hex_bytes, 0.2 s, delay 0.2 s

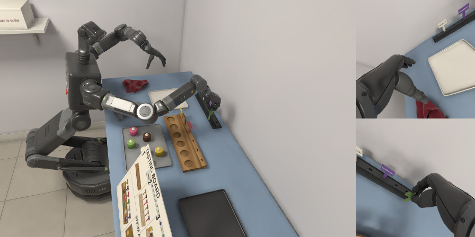R 249 814 1039, 2 100 0, 97 -2 25, 0, tips 15 40 124, 23 54 126, 5 55 125, -10 43 56, -22 42 51. L -95 748 1379, 0 100 0, -92 0 -40, 96, tips 15 12 123, 21 -106 124, 4 -106 125, -13 -107 122, -28 -104 102. Base. Camera 1770, 5 66 75, 100 -7 0

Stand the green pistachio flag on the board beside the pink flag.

6BC6CC7E87EF7FA80FFFF800800800800800800800800800800800800800800800800800800800800800000800800800800800800800800800800800800800800800800800800
